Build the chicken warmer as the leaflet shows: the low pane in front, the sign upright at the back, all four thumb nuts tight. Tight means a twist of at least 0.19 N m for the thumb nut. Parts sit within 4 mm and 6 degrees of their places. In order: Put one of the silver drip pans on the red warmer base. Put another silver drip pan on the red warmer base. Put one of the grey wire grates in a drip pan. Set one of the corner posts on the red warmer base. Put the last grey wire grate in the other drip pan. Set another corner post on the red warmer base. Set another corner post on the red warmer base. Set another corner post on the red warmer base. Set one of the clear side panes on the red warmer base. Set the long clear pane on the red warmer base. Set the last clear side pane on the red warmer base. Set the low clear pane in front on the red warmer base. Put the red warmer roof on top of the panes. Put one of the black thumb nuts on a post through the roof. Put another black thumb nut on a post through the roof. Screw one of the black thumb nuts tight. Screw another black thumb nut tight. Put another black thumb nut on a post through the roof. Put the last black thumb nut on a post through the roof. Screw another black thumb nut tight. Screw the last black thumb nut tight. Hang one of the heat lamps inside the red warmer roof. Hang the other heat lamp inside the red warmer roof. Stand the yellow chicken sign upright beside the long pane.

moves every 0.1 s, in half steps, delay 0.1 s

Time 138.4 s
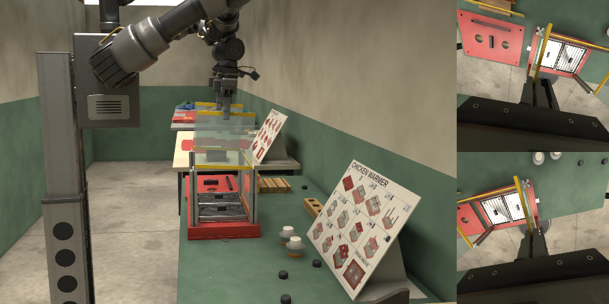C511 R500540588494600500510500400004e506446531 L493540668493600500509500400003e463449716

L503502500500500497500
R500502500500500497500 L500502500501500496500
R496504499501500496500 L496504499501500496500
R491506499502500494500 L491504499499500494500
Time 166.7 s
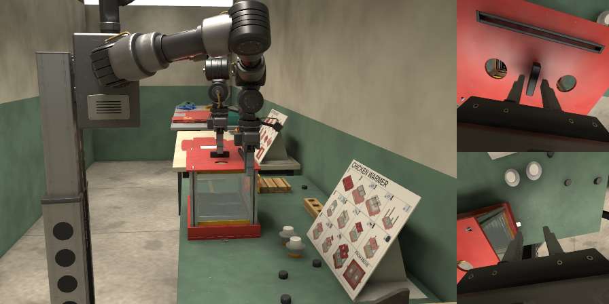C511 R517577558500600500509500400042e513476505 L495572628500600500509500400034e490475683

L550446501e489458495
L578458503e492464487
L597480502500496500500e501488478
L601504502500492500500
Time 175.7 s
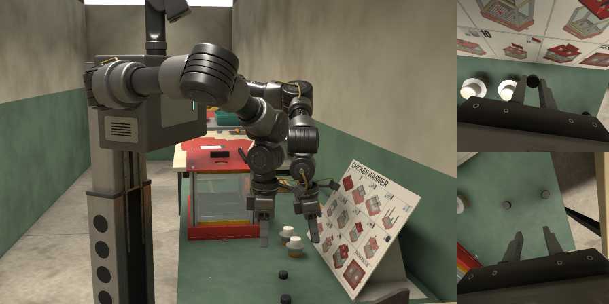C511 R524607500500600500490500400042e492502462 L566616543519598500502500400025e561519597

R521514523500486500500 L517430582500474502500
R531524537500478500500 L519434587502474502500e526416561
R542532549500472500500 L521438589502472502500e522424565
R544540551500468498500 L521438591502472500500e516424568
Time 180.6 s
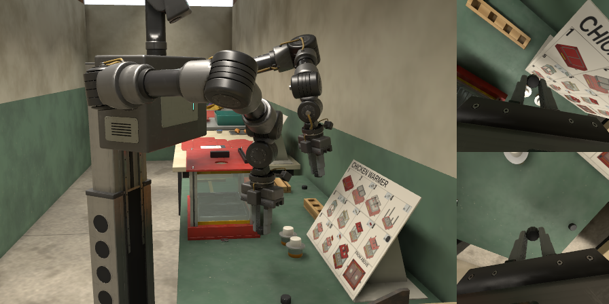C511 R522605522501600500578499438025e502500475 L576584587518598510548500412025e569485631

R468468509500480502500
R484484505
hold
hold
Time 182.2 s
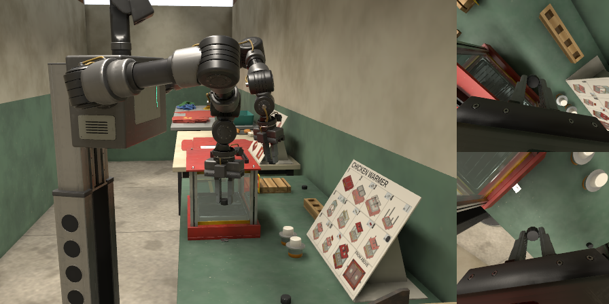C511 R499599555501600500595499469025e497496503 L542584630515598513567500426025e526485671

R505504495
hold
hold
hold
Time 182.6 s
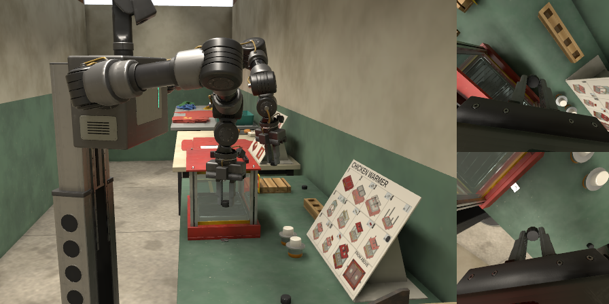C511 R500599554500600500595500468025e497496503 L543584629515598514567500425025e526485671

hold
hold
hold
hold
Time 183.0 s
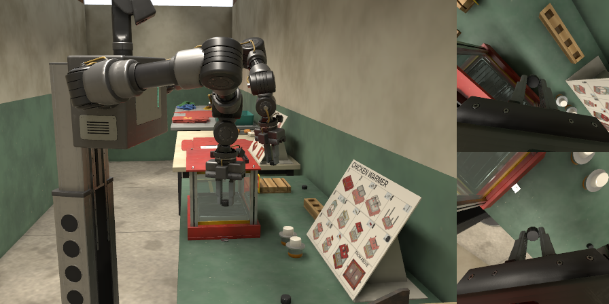C511 R500599554500600500595500469025e497496503 L543584629515598514567500426025e526485671

R498498502
R495490505500496500500 L495494505500496500500 B500500500
R490472510500490500500 L491482514500490500500
R483448521500482500500 L482466527498480502500
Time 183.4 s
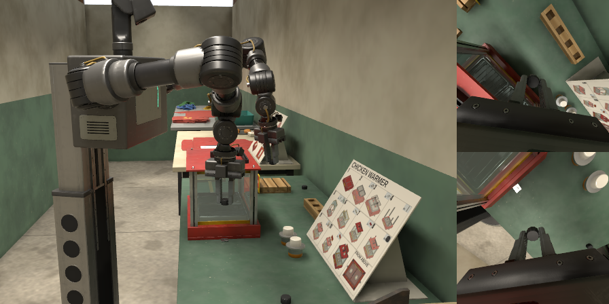C511 R499597555500600500596500472025e497494504 L543583631514598514569500428025e525484672

R473424533500474500500 L471450539498472502500
R465412542500470500500 L465442550498466502500e471442539
R462408545500468500500 L464442554500464502500e465436540
R460412547500468502500 L462444553500464502500
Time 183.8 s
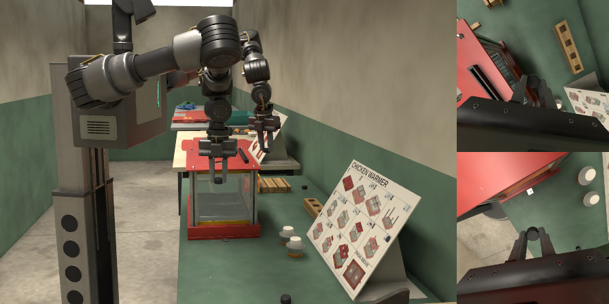C511 R492579563501600500600499493025e495479510 L536571640510598515584499446025e520473682

R457418550500468502500 L462448555500462502500
R453430558500468502500e480432555 L461454559500462502500
R446450564500470502500 L458462565502464502500e460464553
R446474564500472500500 L453474568502464500500e457462550
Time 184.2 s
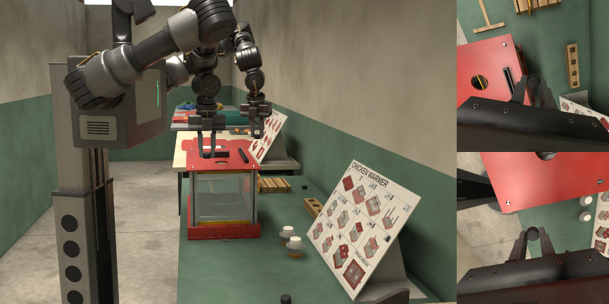C511 R482564575500600500599500516025e491465521 L528562653505598517596500471025e512466694

R449504559500474500500 L453490570502462500500e462482555
R460526547500478500500 L456510566502464500500
R475534530500482502500 L462532557504466501500
R491530514502488502500 L473542543504470501500
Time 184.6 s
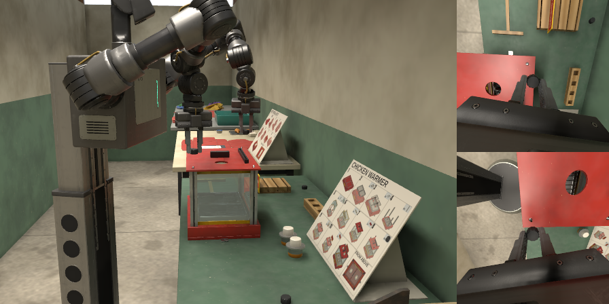C511 R474568585500600499595500533025e493467536 L518563667500598519600500498025e506466706

R497516504502496500500 L485538521502478500500
L492526507502486500500
hold
L498502500
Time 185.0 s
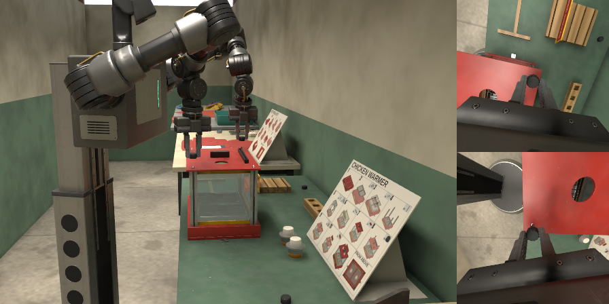C511 R473570586500600500594500534025e494469537 L516569670498598521600500509025e508471708

hold
hold
hold
hold
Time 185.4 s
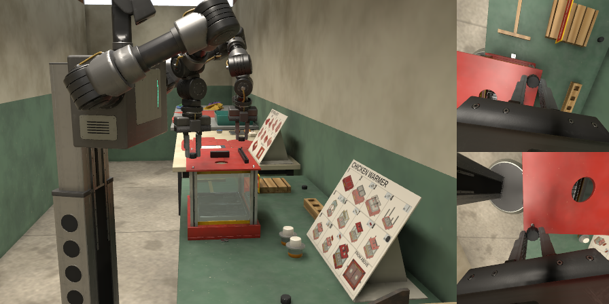C511 R473570586500600500594500534025e494469537 L516569670498598520600500509025e508471708

R500500498
hold
hold
R500516500 L500516500498500500500
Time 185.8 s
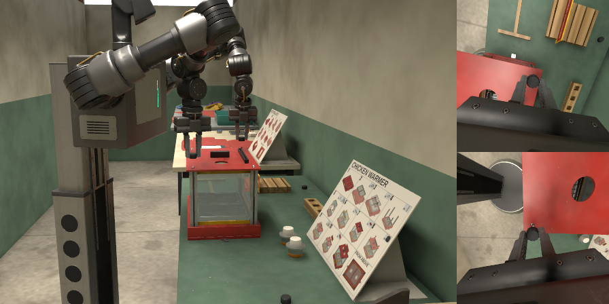C511 R473570586500600500594500534025e494469537 L516569670498598520600500509025e508471708

R500532500 L500530498
R500532500 L500532498
R500524500 L500524498
R500516498 L498518500
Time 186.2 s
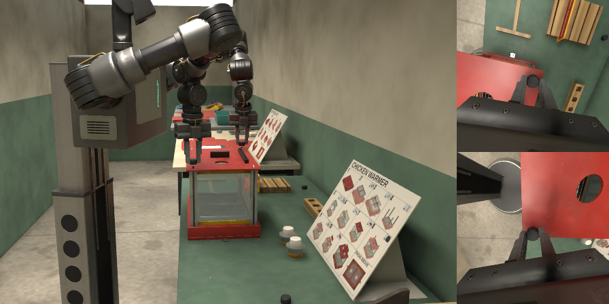C511 R473576586500600500594500534025e496474539 L516575670498598520600500509025e510475707

R498512500 L498512500
R498506500 L498506500
hold
hold
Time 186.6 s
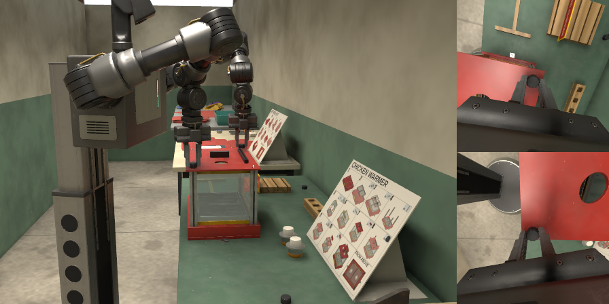C511 R473577586500600500594500534025e497476539 L516576670498598520600500509025e511476707

L502500500
hold
hold
hold
L500500500500500500511
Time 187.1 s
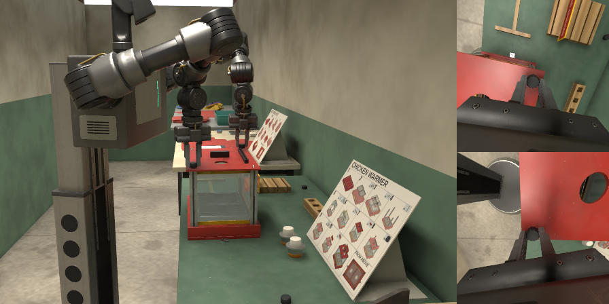C511 R473577586500600500594500534025e497476539 L516576670498598520600500509025e511476707

hold
hold
hold
hold
L498502500496500499500
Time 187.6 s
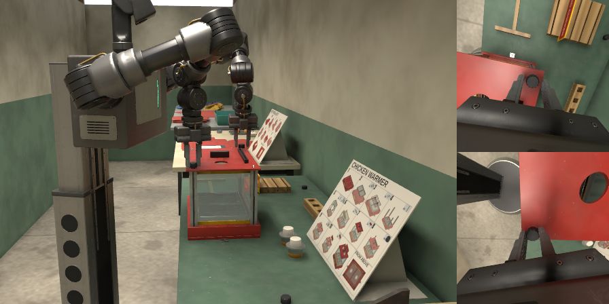C511 R473577586500600500594500534025e497476539 L516576670498598520600500509036e511476707

L498504500488500498500
L500504502482500498500
L500502502476500497500
L500502502478500497500
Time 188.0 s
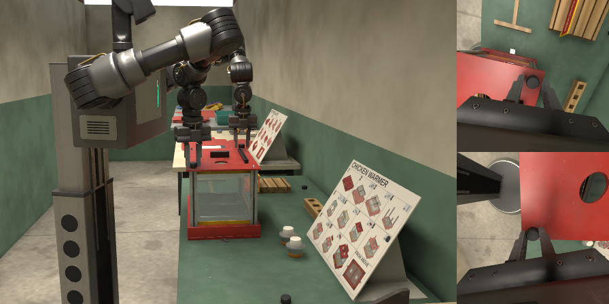C511 R473577586500600500594500534025e497476539 L516577670499600508600500509036e505480717

L498500500484500499500
L500500498492500500500
L500500498496500499500
hold
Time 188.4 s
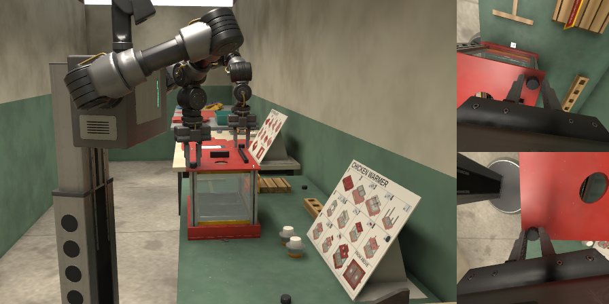C511 R473577586500600500594500534025e497476539 L516577670500600500600500509036e501483724

L500500500500500500464
hold
hold
hold
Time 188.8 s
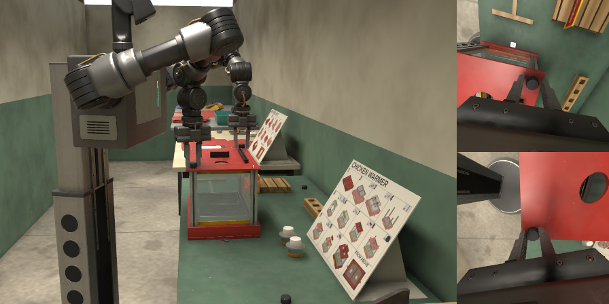C511 R473577586500600500594500534025e497476539 L516577670500600500600500509026e501483724

hold
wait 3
R500502500500540500500 L498498500500546500500
R500502500500582500500 L498498500500590500500e500498500
R500502500500600500500 L500500500500608500500
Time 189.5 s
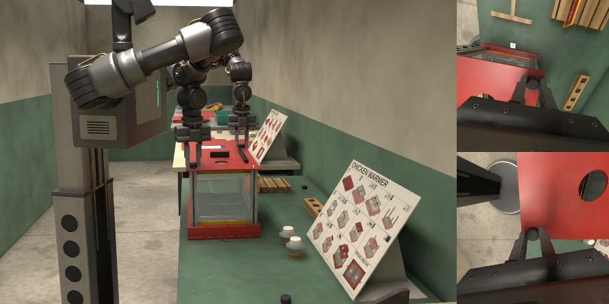C511 R473577586500600500599500515025e497476539 L516577670500600500599500487025e501483724

R500502500500600500500 L500498498500610500500
R500502500500600500500e498498502 L498498500500610500500e500498498
R500502500500602500500 L498500500500610500500
R500502500500600500500 L498500500500608500500
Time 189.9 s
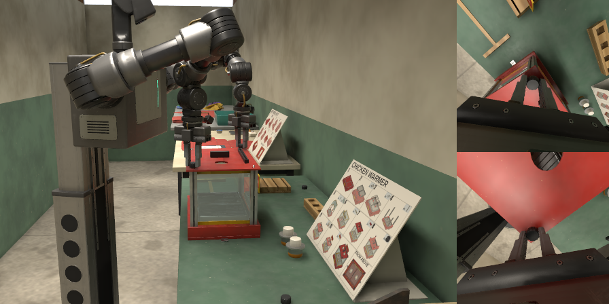C511 R473577586500600500583500444025e497475539 L516578670500600500559500419025e501483724

R500502500500600500500 L498500500500610500500e500500498
R500502500500600500500 L500500500500610500500
R500502500500600500500e498496502 L500500500500610500500
R500502498500600500500 L500500500500608500500
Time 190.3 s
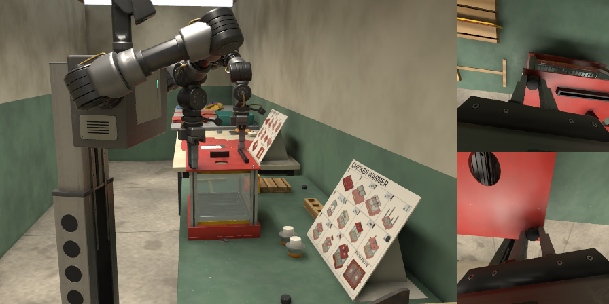C511 R473577586500600500523500403025e497475540 L516578670500600500481500402025e502483724

R500502498500600500500 L500500502500610500500e500498498
R500502498500600500500 L500500500500610500500
R500502500500600500500 L500500500502610500500
R500502500500600500500e497496504 L500500500502610500500
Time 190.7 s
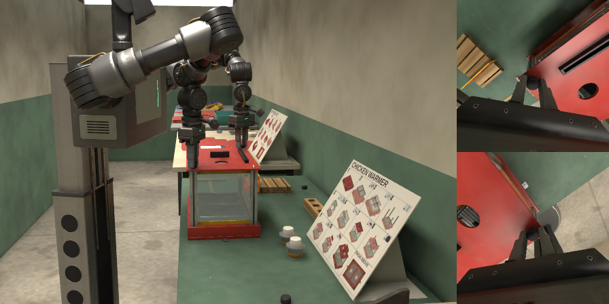C511 R473577586500600500452500412025e497475539 L516578670500600500416500446025e502484724

R500502498500600500500 L500500500500608500500
R500502498500602500500 L500500502500610500500e498498502
R500502498500602500500 L500500500500610500500
R500502498500600500500 L500500500500610500500
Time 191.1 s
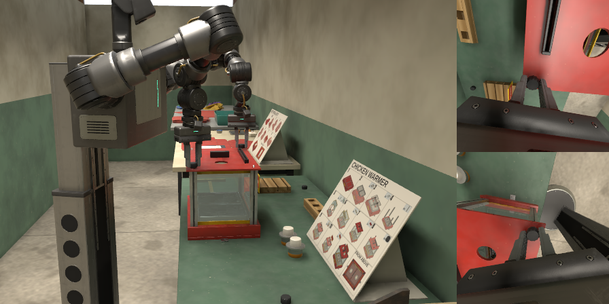C511 R473577586500600500405500468025e496474539 L516578670500600500403500523025e502484724

R500502500500600500500 L500500500500610500500e500500498
R500502500498600500500 L500500500500610500500
R500502500498594500510e499494506 L500500500500604500510
R500502498500558500500 L500498500500564500509
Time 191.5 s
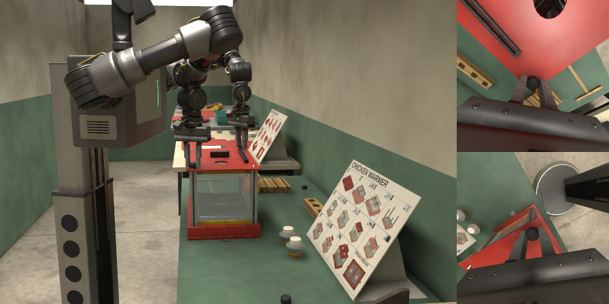C511 R473577586500600500409500541025e496474540 L516578670500600500450500587025e502484724

R500502498500522500500 L500498500500524500500
L500500498
R500500500500492500500 L500500498500492500500
R500498500500454500500 L500500500500454500500
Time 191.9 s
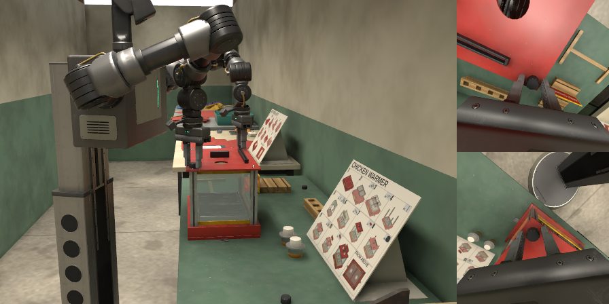C511 R473578586500600500417500556035e496474540 L516578670500600500467500595034e502485724

R500498500500414500500 L500500500500414500500e501494496
R500500500500394500500 L500500500500394500500
R500500500500392500500e500500502 L500498500500392500500
R500500500500390500500 L498500500500390500500
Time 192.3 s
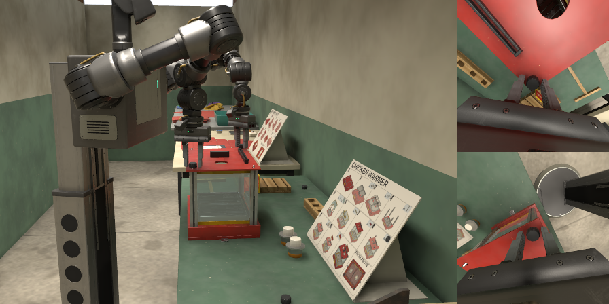C511 R473578586500600500400500497035e496475540 L516578670500600500418500558034e502484724

R498500500500390500500 L498500500500390500500e501496496
R498500500500390500500 L500500500500390500500
R500500500500390500500e500498502 L500500500500390500500
R500500500500390500500 L500500500500390500500
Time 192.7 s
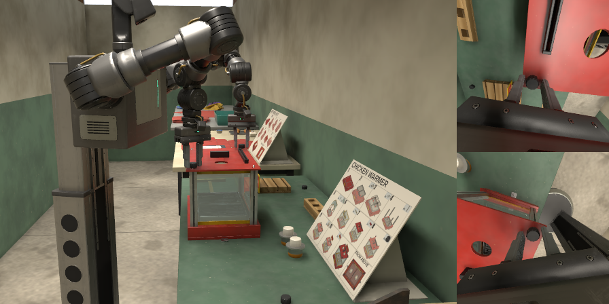C511 R473578586500600500434500425035e497475540 L516577670500600500402500480034e502484724

R500500500500392500500 L500500500500392500500e500496500
R500500500502390500500 L500500500500392500500
R500500498502392500500 L498500498500392500500
R500500498500390498500e500498502 L498500498500390500500e498496500
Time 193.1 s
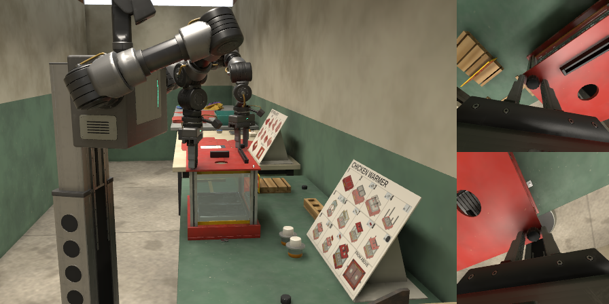C511 R473578586499600500509500400035e497476539 L516578670500600500447500415034e502484724

R500500500500392498500 L500498500500392500500
R498500500500390500500 L500498502500390500500
R498500500500392500500 L498500500500390500500e500498500
R500500500500390500500 L500500500500390500500
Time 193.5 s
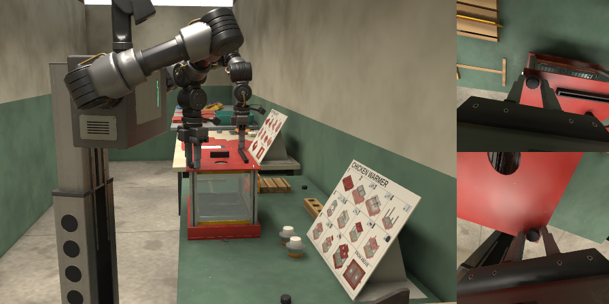C511 R473578586500600500578500438035e497476539 L516577670500600500525500403034e501483724

R500500500500390500500e500498502 L500500498500390500500
R500500500500392500500 L500500500500392500500
R500500500500390500500 L500500500500392500500e501494496
R500500500500390500500 L500500500500390500500
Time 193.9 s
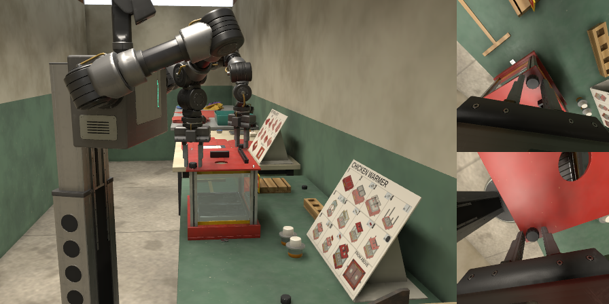C511 R473578586500600500599500514035e497476539 L516578670500600500587500451034e501483724

R500500500500392500500 L500500500500390500500
R500500500500392500500e498498500 L500500498500390500500e500498498
R500500500500390500500 L500500500500390500500
R498498500500392500500 L498498500500392500500
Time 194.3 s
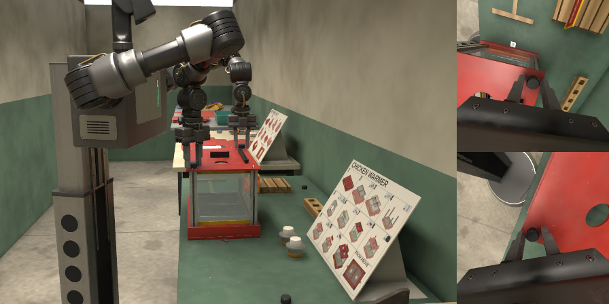C511 R474578586500600500558500581035e497477539 L516578670500600500595500530034e501482723

R498498500500392500500 L498498500500392500500
R500500498500392500500e500500500 L500500500500392500500e501514504
R500502498500398500500 L500500500500398500500
R500500500500430500500 L500500500500432500500
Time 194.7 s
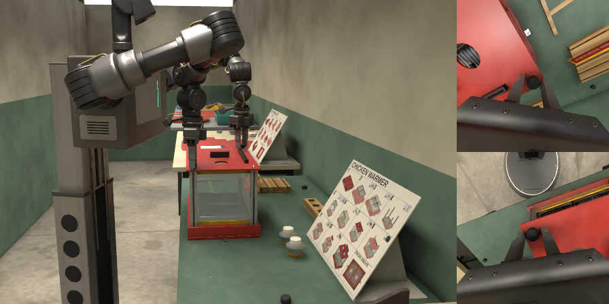C511 R473578586500600500482500598035e497477539 L516577670500600500545500589034e502484724

R500500500500468500466 L500500500500470500466
R500500500500488500500 L500500498500488500500
R500500500500494500500 L500500498500492500500
hold
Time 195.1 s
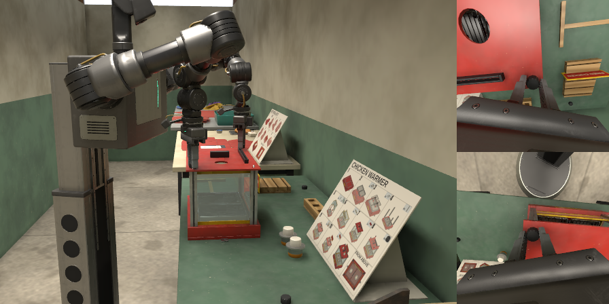C511 R473578586500600500459500591025e498477539 L516578670500600500522500598025e502485724

hold
hold
hold
R500500500500544500500 L498500500498546500500
R500500500500590500500e497494504 L498500500498592500500e497498504
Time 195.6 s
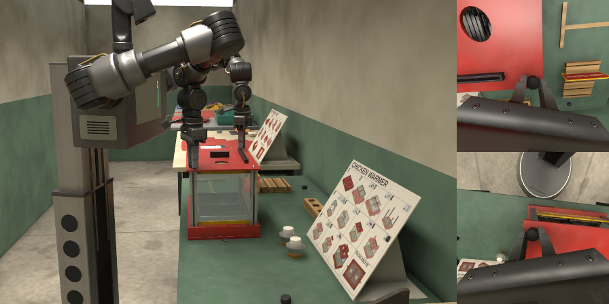C511 R473578586500600500470500595025e498477539 L516578670500600500534500594025e502485724

R500500500500608500500 L500500500500608500500
R500500500500610500500 L500500500500610502500
R500500500500610500500 L500500500500610502500
R500500500500610500500e498496502 L498500500500610500500e500498498
